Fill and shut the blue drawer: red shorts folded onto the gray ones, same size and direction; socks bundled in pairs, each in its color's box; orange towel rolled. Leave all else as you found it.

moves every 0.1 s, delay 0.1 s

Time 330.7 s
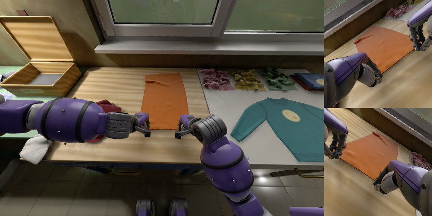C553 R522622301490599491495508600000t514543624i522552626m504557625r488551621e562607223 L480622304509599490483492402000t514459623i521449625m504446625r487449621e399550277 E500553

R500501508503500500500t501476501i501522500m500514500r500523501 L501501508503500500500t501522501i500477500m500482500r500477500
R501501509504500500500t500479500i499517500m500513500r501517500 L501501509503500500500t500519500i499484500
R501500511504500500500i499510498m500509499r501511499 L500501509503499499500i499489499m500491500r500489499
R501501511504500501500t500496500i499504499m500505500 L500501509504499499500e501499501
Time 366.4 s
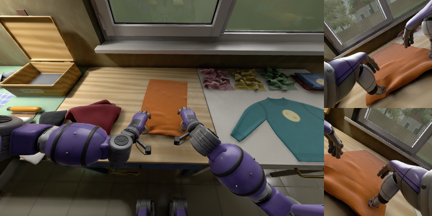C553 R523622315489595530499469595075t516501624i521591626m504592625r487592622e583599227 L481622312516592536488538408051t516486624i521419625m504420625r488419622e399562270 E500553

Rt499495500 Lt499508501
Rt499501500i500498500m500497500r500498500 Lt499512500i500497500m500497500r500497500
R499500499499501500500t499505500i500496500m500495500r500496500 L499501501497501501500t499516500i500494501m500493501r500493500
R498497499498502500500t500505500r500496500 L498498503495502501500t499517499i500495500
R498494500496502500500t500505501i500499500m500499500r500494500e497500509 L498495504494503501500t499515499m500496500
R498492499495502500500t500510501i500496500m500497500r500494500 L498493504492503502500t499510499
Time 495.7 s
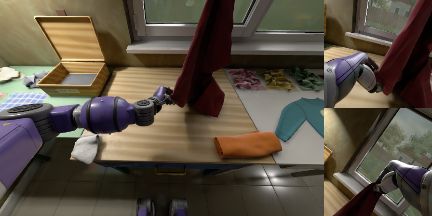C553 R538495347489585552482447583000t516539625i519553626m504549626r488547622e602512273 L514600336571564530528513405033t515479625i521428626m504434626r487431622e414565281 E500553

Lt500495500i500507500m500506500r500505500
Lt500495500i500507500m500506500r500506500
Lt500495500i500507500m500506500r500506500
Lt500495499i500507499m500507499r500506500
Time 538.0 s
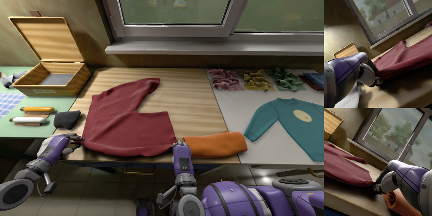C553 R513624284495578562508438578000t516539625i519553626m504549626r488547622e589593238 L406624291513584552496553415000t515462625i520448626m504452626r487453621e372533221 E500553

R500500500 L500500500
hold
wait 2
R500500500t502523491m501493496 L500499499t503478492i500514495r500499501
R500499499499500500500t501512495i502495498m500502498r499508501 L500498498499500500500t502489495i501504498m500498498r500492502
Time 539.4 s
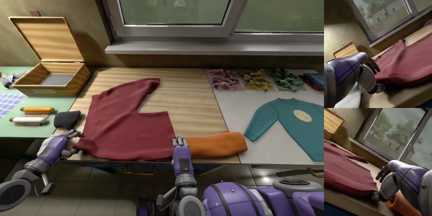C553 R513624283495580560507440580040t515519624i521575625m504574626r487574621e589593238 L406623290512586549496550413041t515481624i521425625m504426625r487426621e372531220 E500553

hold
R500496499 L501496499
R500490498501500500500 L502491496499500500500
R500486497 L501487494498499500500
R500485496e500499503 L501486494
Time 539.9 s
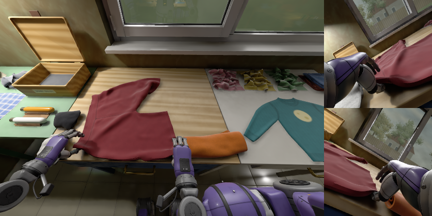C553 R513622282495579561507440579040t515519624i521575625m504574626r487574621e589593238 L406621289512586549496549413040t515481624i521425625m504426625r487426621e372529218 E500553

R500484496501499499500 L502486494498500499500
R500484497 L502486494498500499500
R500489498 L501490496
R500495499
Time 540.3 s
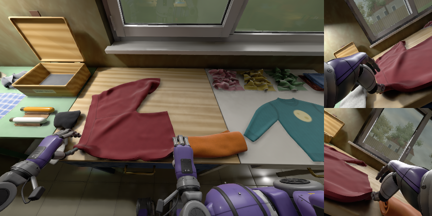C553 R513615281495579561506439579040t515519624i521575625m504574626r487574621e590593239 L407615286513588546497547412040t515481624i521425625m504426625r487426621e373523214 E500553

hold
L500500500
hold
hold
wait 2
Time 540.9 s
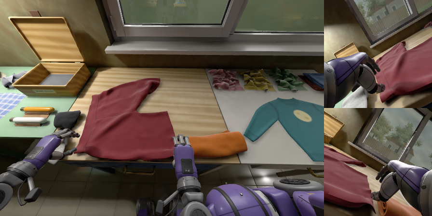C553 R513614281495579561506439579040t515519624i521575625m504574626r487574621e589593239 L407614286513588546497547412040t515481624i521425625m504426625r487426621e373522213 E500553

R501494512499500500500t500499500m500502500r500502500 L502495507498498501500t500502500i500498500m500497500r500497500
R502487525497500500500t500495500i500504500m500505500r500505500 L504489515497497501500t500505500i500495500m500495500r500495500
R502482538494499499500e503489527 L507484522496496501500
R502480545493499499500e502485533 L508482526495496502500
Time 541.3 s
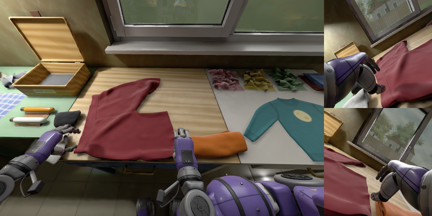C553 R513610288495581559506442581046t515516624i521577625m504577626r487578621e590592241 L408611290510589544499544410047t515484624i521422625m504422625r487422621e373521213 E500553

R503481547493499499500e502483531 L509483527494496502500
R503484547493499499500i500501500e502482529 L509486526494495502500
R503490548492499499500e502481527 L509492526494495502500
R503495548492498499500e502481523 L508497526494496502500
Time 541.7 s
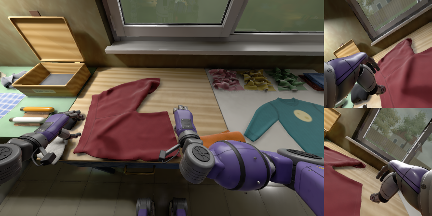C553 R515603308495587550503451587049t515514624i521579625m504579626r487579621e591584255 L412604301505593536504536407050t515485624i521420625m504421625r487421621e373521215 E500553

R503498550493496498500e502480521 L507499526494497501500
R502499549493495498500e501481520 L507500525494497500500
R503500550493495499500e499481520 L508500525494497501500
R503501550493495499500e496483520 L508501525494497501500
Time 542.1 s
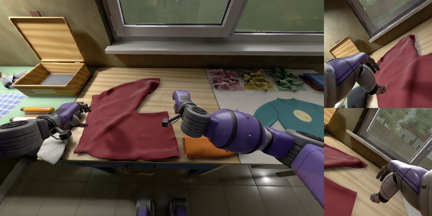C553 R516602330496592539497461592050t515514624i521579625m504579626r487579621e592576265 L415605312502596528509527404050t515485624i521420625m504421625r487421621e372529224 E500553

R503502551492494498500e493484521 L508502526494497500500
R502503550492494498500e489484522 L507503525494497500500
R502504552493495498500e485484523 L508503525494497501500
R502505551493495498500 L508504525494497501500
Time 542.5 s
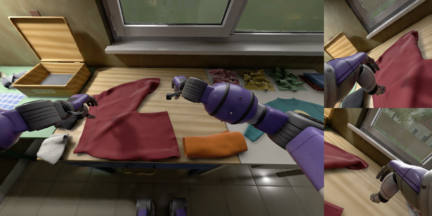C553 R517603351495596527489473595050t515514624i521579625m504579626r487579621e588568274 L418605323500598518513518403050t515485624i521420625m504421625r487421621e373539234 E500553

R503507551493495498500 L507506525494497500500
R503509549494495498500 L507507523494497500500
R502509540495496498500 L506506518495498501500
R501507530496497499500 L504505514497499501500
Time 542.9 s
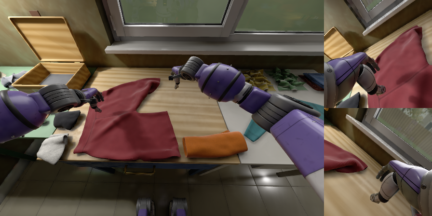C553 R518605373496599516481483597050t515514624i521579625m504579626r487579621e578562285 L422608333499600509517509402050t515485624i521420625m504421625r487421621e378547246 E500553

R501505515498498499500 L502503507499499500500
hold
hold
hold
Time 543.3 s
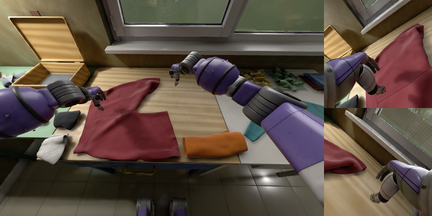C553 R519607378496599513479486597050t515514624i521579625m504579626r487579621e572560289 L423609336499600507518507402050t515485624i521420625m504421625r487421621e380550250 E500553

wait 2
R500501500
hold
R499501500
hold
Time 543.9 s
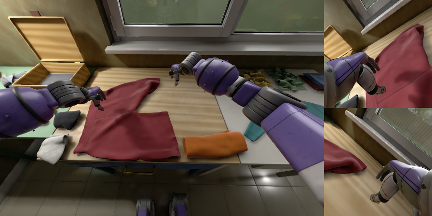C553 R519607378497599514479486597050t515514624i521579625m504579626r487579621e572560288 L423609335499600507518507402050t515485624i521420625m504421625r487421621e380550250 E500553

hold
hold
B502502500
B507507500
L499501501 B513514500
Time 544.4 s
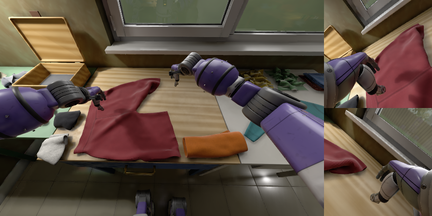C553 R518607378497599514479486597050t515514624i521579625m504579626r487579621e571560289 L422609336499600507518507402050t515485624i521420625m504421625r487421621e380550250 E500553

B520522500
B526527500
B530531500
B530532500
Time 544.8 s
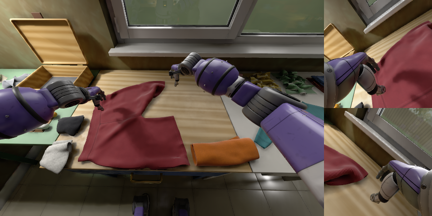C553 R518607378497599514479486597050t515514624i521579625m504579626r487579621e573560287 L422609336499600507518507402050t515485624i521420625m504421625r487421621e382550248 E500553

R501500500 B530532500
B529530500
B525526500
B519520500
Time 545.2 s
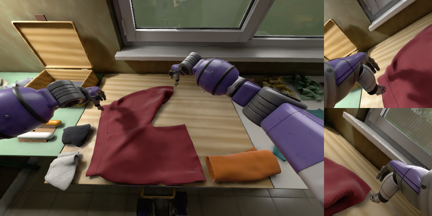C553 R519607378497599513479486597050t515514624i521579625m504579626r487579621e573560287 L423609335499600507518507402050t515485624i521420625m504421625r487421621e382550248 E500553

B512513500
B505505500
hold
hold
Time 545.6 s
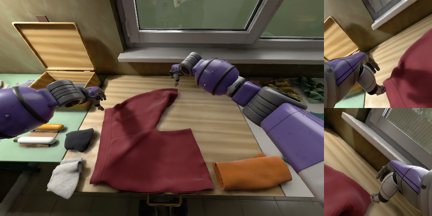C553 R519607378497599513479486597050t515514624i521579625m504579626r487579621e572560288 L423609336499600507518507402050t515485624i521420625m504421625r487421621e380550250 E500553

hold
hold
R500506501498501500500t500502500i500498500m500498500r500499500 L499506503499500500500t500498500i500501500m500501500r500501500
R502512502497502499500t500504500 L500511506497500499500t500496500
